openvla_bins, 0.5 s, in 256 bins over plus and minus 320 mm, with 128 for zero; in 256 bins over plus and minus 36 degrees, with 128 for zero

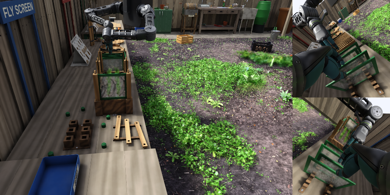R -340 -479 1988, -2 91 42, 14 42 -90, 24, tips 15 27 124, 23 66 125, 6 65 125, -10 40 66. L -325 -408 1874, -3 84 54, 13 54 -83, 23, tips 15 -27 124, 24 -65 125, 7 -64 125, -10 -40 66. Base. Camera 1481, 2 -88 -47

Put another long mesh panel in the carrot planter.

128 144 136 128 129 127 26 128 130 128 128 126 128 128 126 128 128 128 128 128 141 135 128 128 128 22 128 126 128 128 130 128 128 131 128 128 128 128 128 128 128
